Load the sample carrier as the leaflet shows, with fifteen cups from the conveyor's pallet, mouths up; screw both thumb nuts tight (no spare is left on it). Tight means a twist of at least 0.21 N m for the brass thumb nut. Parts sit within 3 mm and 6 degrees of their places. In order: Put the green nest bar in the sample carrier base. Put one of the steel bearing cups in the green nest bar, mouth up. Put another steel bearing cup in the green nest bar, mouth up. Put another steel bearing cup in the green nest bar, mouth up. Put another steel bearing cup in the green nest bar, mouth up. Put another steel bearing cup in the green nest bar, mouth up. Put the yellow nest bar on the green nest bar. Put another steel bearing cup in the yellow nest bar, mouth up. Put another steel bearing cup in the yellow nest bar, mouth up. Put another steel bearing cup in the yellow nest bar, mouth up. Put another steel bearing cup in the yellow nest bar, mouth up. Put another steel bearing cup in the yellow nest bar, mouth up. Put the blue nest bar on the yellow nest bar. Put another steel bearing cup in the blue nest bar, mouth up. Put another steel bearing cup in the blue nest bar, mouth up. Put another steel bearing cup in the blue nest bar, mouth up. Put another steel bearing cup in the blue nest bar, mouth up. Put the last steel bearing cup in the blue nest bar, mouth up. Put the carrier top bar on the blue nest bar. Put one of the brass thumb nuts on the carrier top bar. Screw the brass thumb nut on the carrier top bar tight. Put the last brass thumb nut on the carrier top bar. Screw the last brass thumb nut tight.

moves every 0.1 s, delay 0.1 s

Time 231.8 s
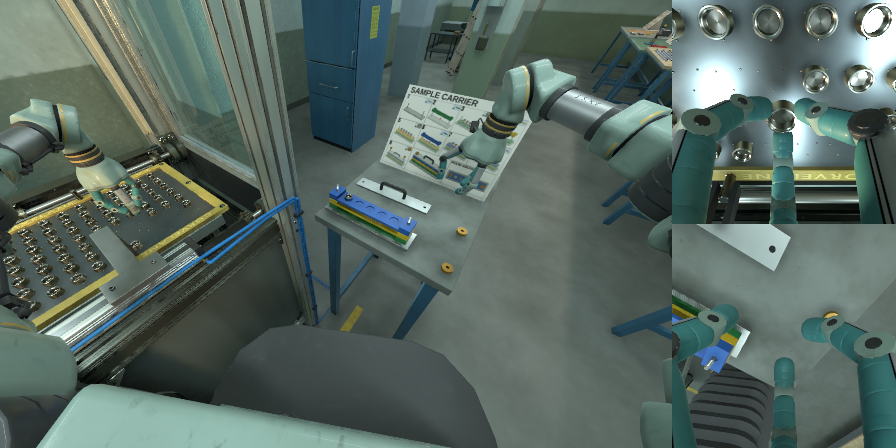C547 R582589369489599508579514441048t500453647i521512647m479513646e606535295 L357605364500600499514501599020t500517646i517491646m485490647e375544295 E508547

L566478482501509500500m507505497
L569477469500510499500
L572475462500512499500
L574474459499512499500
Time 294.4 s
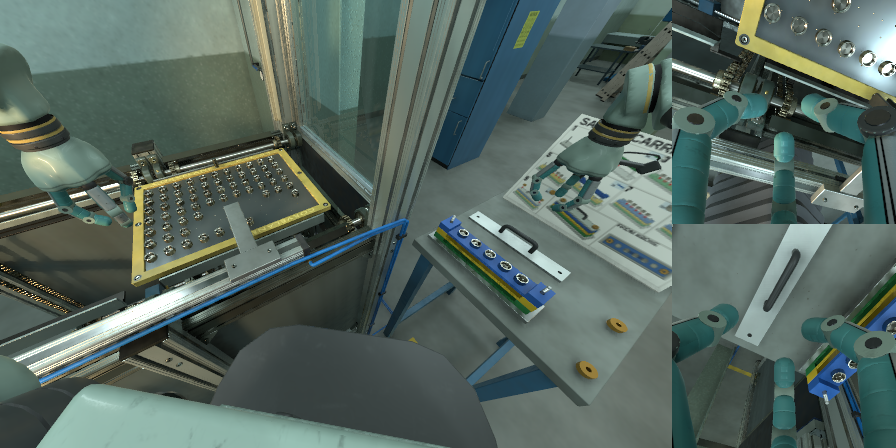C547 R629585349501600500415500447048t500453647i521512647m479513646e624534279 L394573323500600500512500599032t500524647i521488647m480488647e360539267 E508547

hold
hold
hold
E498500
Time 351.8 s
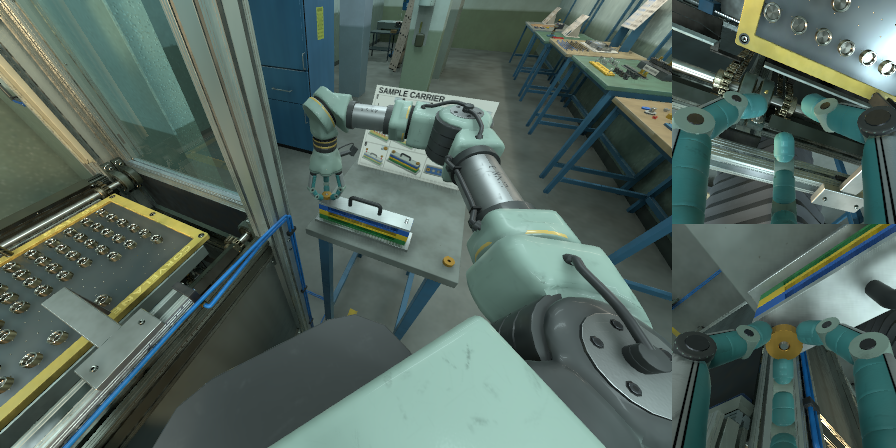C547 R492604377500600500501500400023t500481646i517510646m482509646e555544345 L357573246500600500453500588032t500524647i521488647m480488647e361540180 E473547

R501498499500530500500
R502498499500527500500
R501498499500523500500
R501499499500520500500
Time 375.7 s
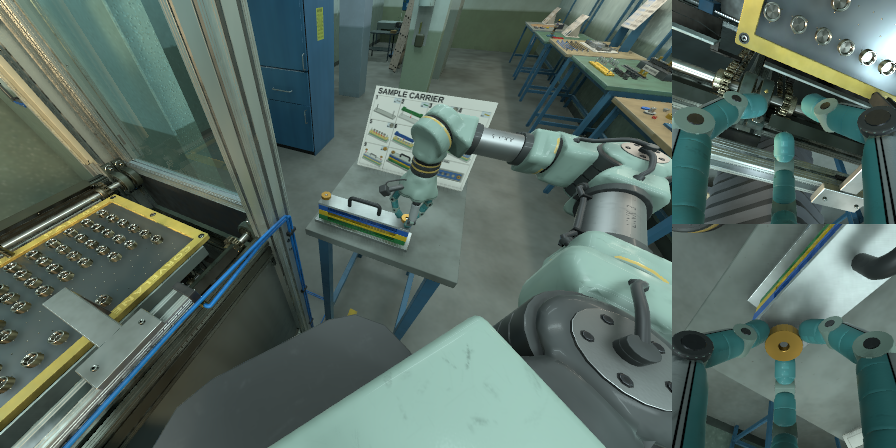C547 R547604352500600500529500596026t500478646i519511646m483511646e610548319 L357573246500600500453500588032t500524647i521488647m480488647e361539180 E473547

R500499499500573500500t500505498m504495498
R500499499500575500500t500506498i495497498m505495498
R500498499500575500500i495496498m506494497
R500498499500575500500t500507498m507494497e497502503
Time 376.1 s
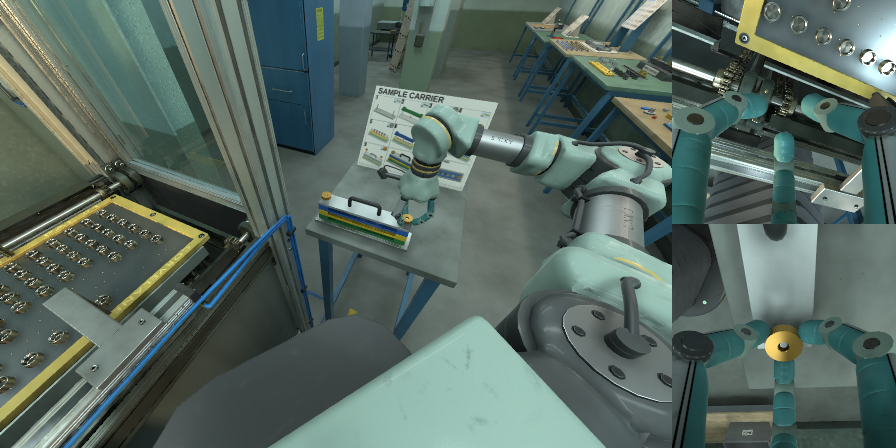C547 R547604352500600500589500545026t500479646i518511646m483510646e610550319 L357573246500600500453500588032t500524647i521488647m480488647e361539181 E473547

R500499500499575500500i495496498
R500499500499575500500
R500499500500576499500
R501499499500576499500
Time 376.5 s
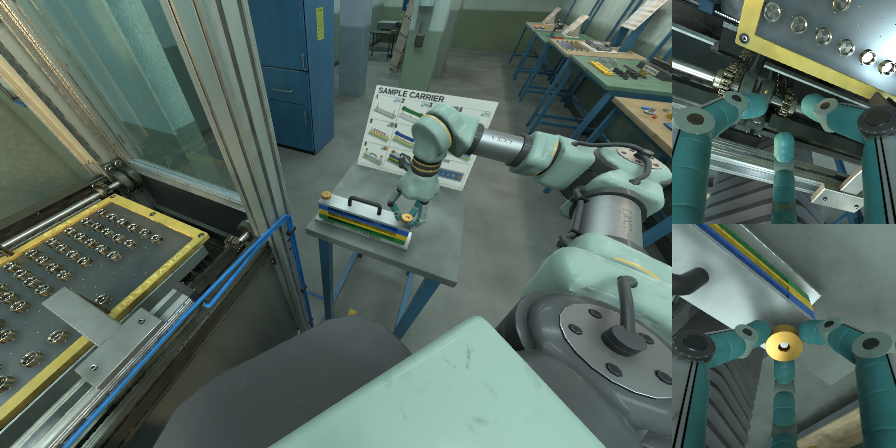C547 R547604352499600499593500464026t500480646i518511646m483510647e610551320 L357573246500600500453500588032t500524647i521488647m480488647e361539181 E473547

R501499499500575499500
R501499500500575500500
R501499499500575500500
R501499499500575500500
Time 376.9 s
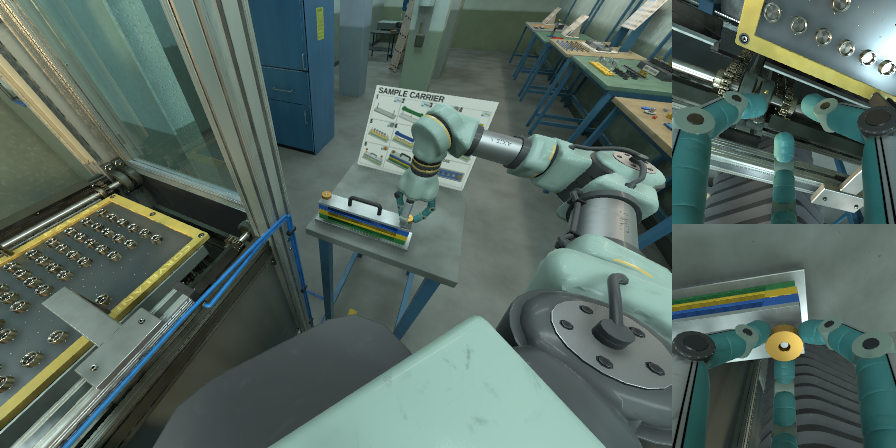C547 R547604352500600500535500406026t500480646i519511646m483510647e610552320 L357573246500600500453500588032t500524647i521488647m480488647e361539181 E473547

R501499499500575499500
R501499499499575499500
R501499499499576500500
R501499499500576500500t500506497m506493496e497504502
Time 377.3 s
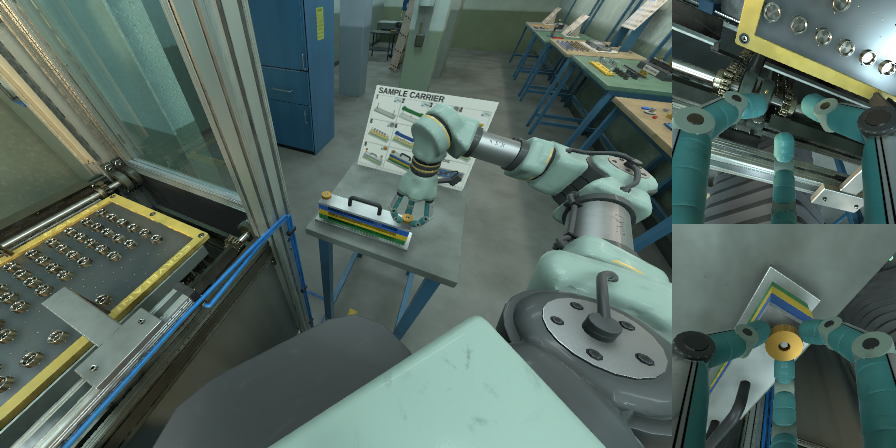C547 R547604352500600500454500411025t500479646i519511646m483510646e609555320 L357573246500600500453500588032t500524647i521488647m480488647e361539181 E473547

R501499499500576500500
R501499499500575500500
R501499499499575500500
R501499499499575500500
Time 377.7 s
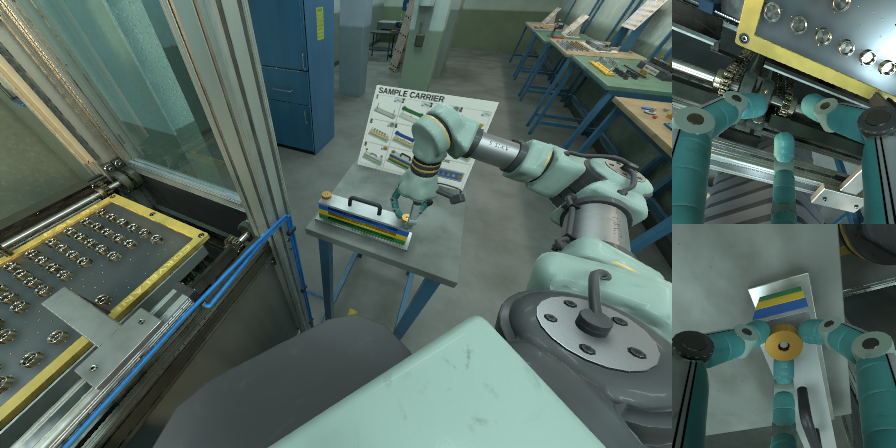C547 R547604352500600500403500475025t500479646i519511646m483510646e609556320 L357573246500600500453500588032t500524647i521488647m480488647e361539180 E473547

R501499499499575499500
R501499498500575499500
R501499498500571499500
R501499498500552500500
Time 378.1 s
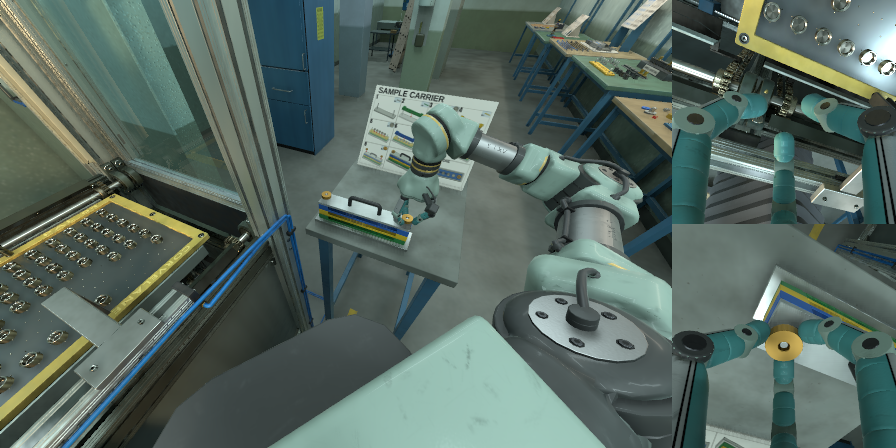C547 R547604352500600500417500555025t500479646i519511646m483510646e608559320 L357573246500600500453500588032t500524647i521488647m480488647e361539180 E473547

R500498498500530500500
hold
R500498499
Rt500507497i496495498m506494497
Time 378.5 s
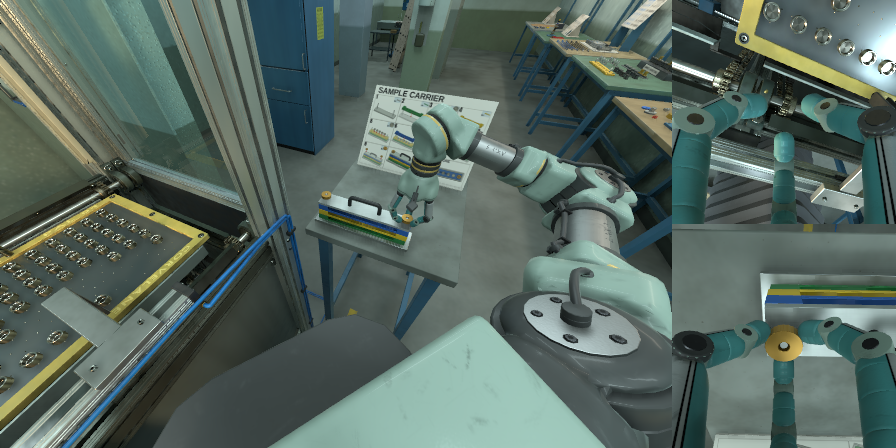C547 R547604352500600500441500581025t500479646i518511646m482510646e608561320 L357573246500600500453500588032t500524647i521488647m480488647e361539180 E473547

hold
R500499499500499500500t500504499i498498499m503497499
R500499499500498500500t500499500i500501500m501500500
R501499499500490500500t500498500i501501500m499501500
R501499499500477501500t500498500i502501500m498501500
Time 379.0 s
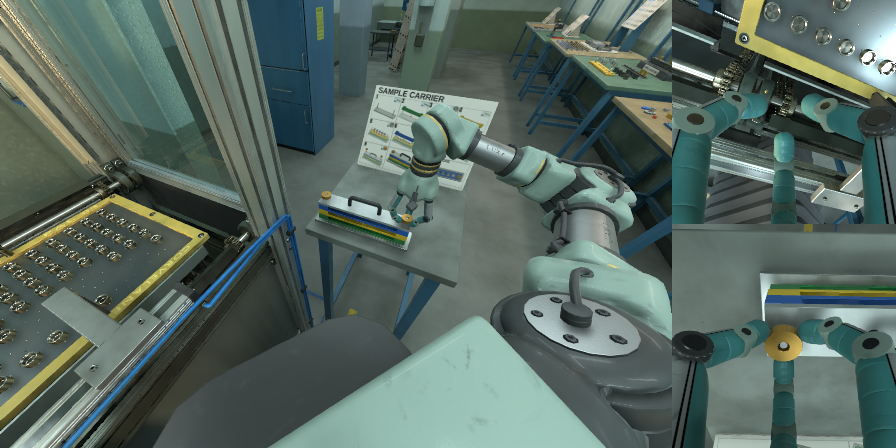C547 R547604352500600500440500580027t500478646i519511646m482510647e608561320 L357573246500600500453500588032t500524647i521488647m480488647e361539181 E473547

R501499499500460501500i502501500
R501499499500444501500
R501498499500434500500t500499500m498501500
R501499499501428500500
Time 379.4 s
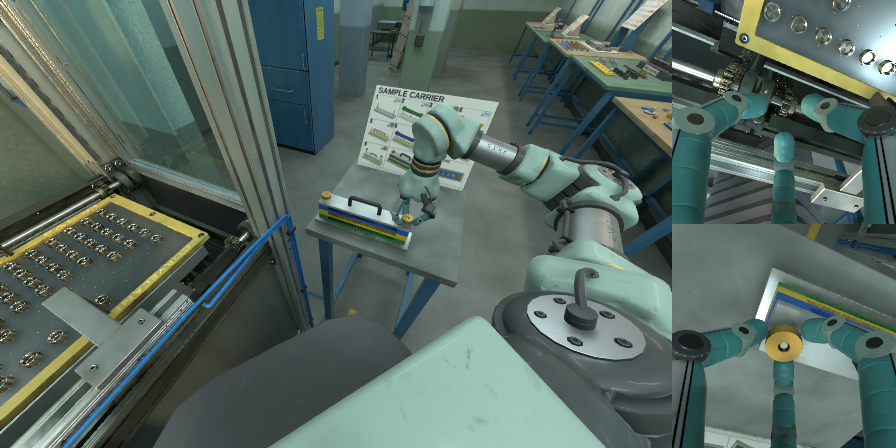C547 R547604352500600499411500546031t500477646i521512646m480511647e608559320 L357573246500600500453500588032t500524647i521488647m480488647e361539181 E473547

R500499499501425501500t500499500
R500499499500424501500t500499500m499501500
R500499499500424501500i501500500
R501499499500424500500
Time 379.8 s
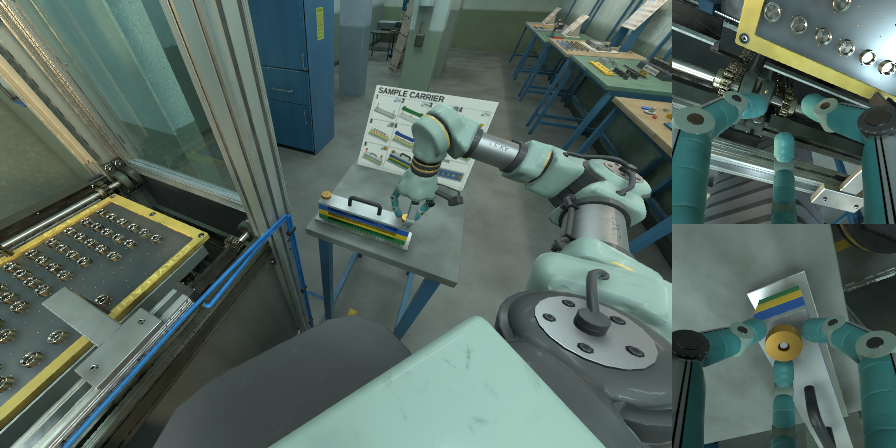C547 R547604352500600499406499465033t500476646i521512646m479512647e609557320 L357573246500600500453500588032t500524647i521488647m480488647e361539181 E473547

R501499499501424500500
R501498499501424501500
R501498499501424501500
R501499499500425501500
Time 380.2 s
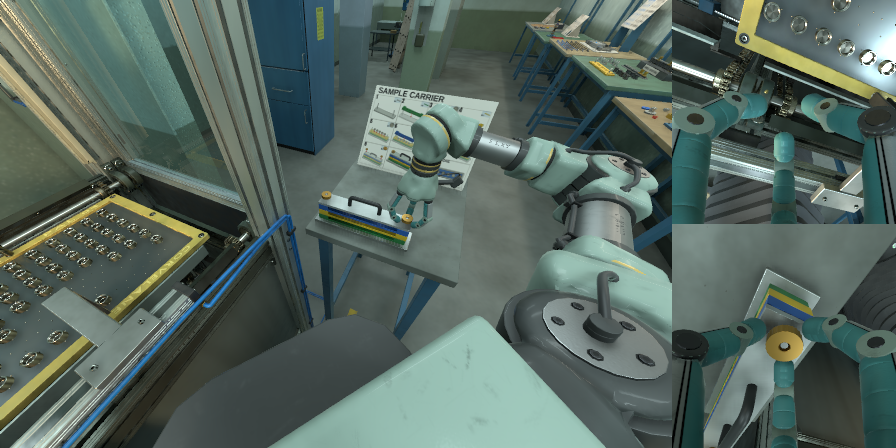C547 R547604352500600500464500407034t500475646i522512646m478512647e609554320 L357573246500600500453500588032t500524647i521488647m480488647e361539181 E473547

R500499499500424500500
R500499499500424500500
R500499499501424501500
R501499499501424501500
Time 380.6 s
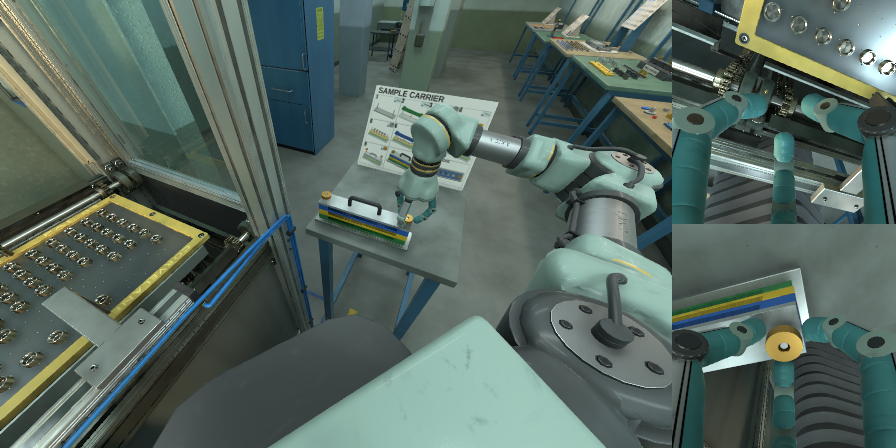C547 R547604352500600499546499411034t500475646i522512646m478512647e609553320 L357573246500600500453500588032t500524647i521488647m480488647e361539181 E473547

R501499499500424501500
R501499499500424500500
R501498500500424501500
R501499499501424501500
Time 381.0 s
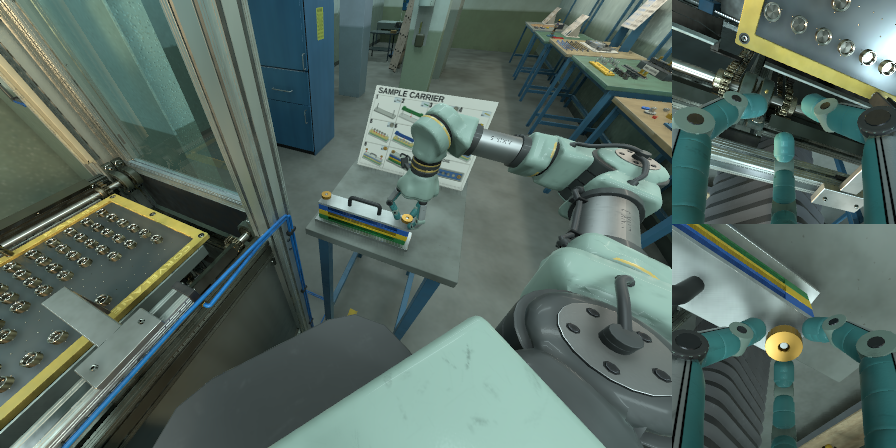C547 R547604352500600499597500476034t500475646i522512646m478512647e609551320 L357573246500600500453500588032t500524647i521488647m480488647e361539181 E473547

R501499499501424501500
R501499499501424500500
R500499499500424500500
R500499499500425500500e498492502 Le500499501
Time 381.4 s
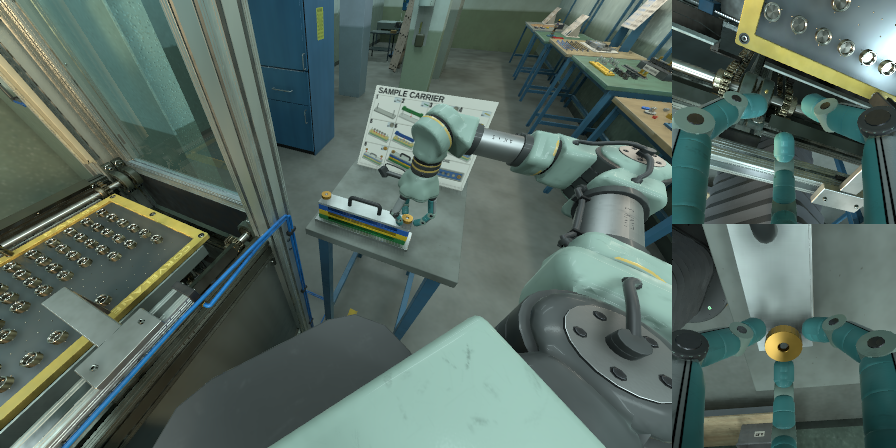C547 R547604352500600500582500557034t500475646i522512646m478512647e610550319 L357573246500600500453500588032t500524647i521488647m480488647e361539181 E473547

R500499499500425501500
R501498499500424501500
R501498499500437501500
R501498499500459500500
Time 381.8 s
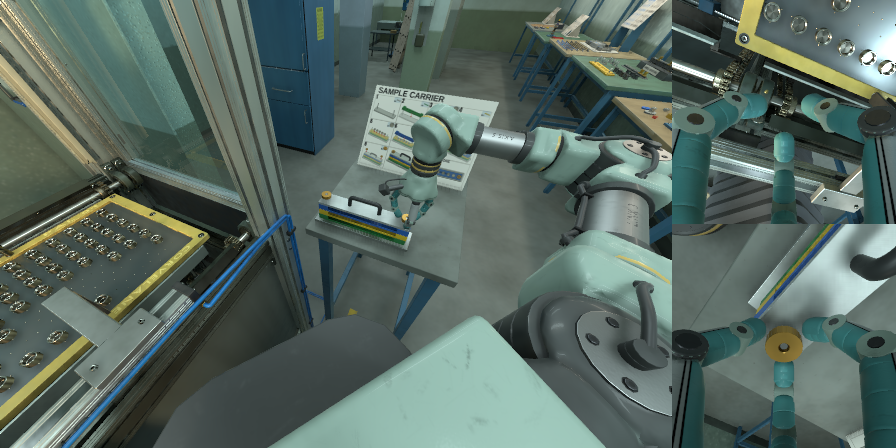C547 R547604352500600500513500599034t500475646i522512646m478512647e610548319 L357573246500600500453500588032t500524647i521488647m480488647e361539181 E473547

R501499499
hold
hold
hold
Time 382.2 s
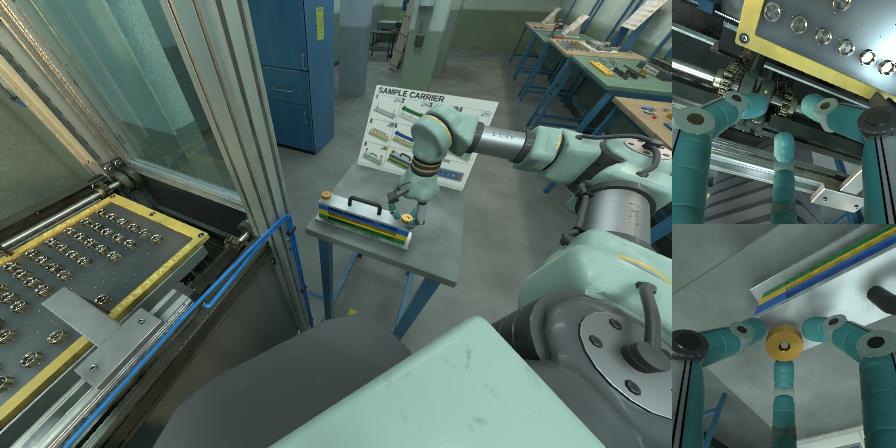C547 R547604352500600499487501599034t500475646i522512646m478512647e610547319 L357573246500600500453500588032t500524647i521488647m480488647e361539181 E473547

R500499499501503500500t500504500i497499500m504498500
R500499499501509500500i492495500
R501499499501520500500t500504500m504497500
R501499499500533500500t500504500i496498500m502499500
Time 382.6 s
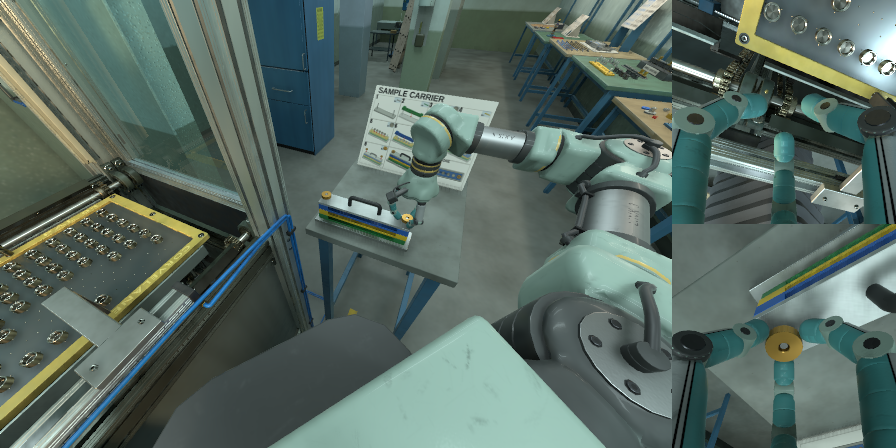C547 R547604352500600500492500600028t500478646i519510647m481511647e610547319 L357573246500600500453500588032t500524647i521488647m480488647e361539181 E473547

R501499499500549500500t500503499i498500498m504497498
R501499499500562500500t500506497i493498496m508495496
R501499499500570500500t500506497i491497495m509494495
R501499499500574500500t500504498i494498497m505495497
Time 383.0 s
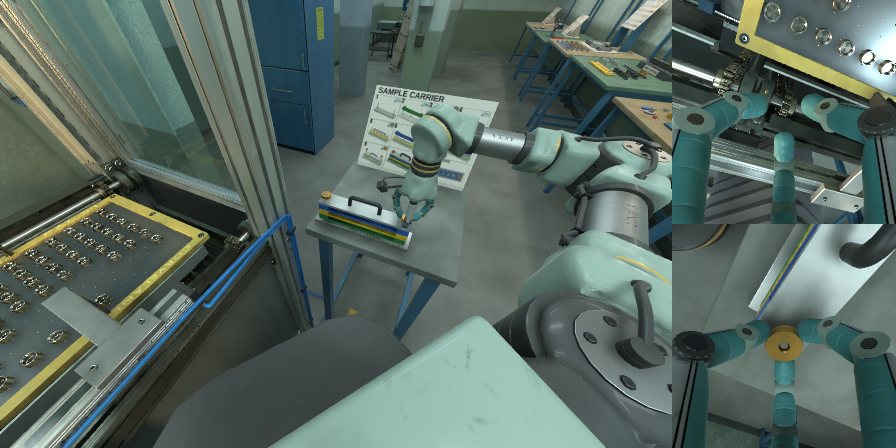C547 R547604352500600500545500589026t500479646i518510646m482511647e610548319 L357573246500600500453500588032t500524647i521488647m480488647e361539181 E473547

R501499499500575500500i493498497m505495497
R501499499500575500500t500505498i493497497m506495497
R501499499500575500500t500506498i492497497m507495497
R501498499500576500500
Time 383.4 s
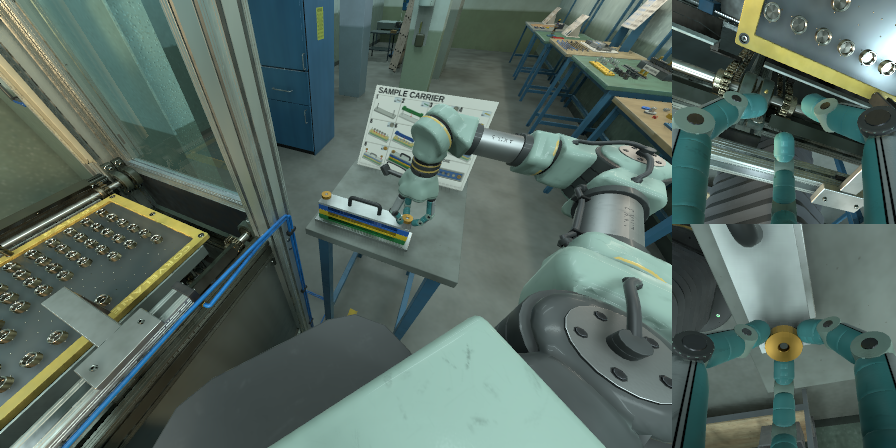C547 R547604352500600500596500527026t500479646i518510646m482510646e610550319 L357573246500600500453500588032t500524647i521488647m480488647e361539180 E473547

R500498499500576500500
R500499499500576500500
R500499499500575500500e498502502
R501499499500575500500
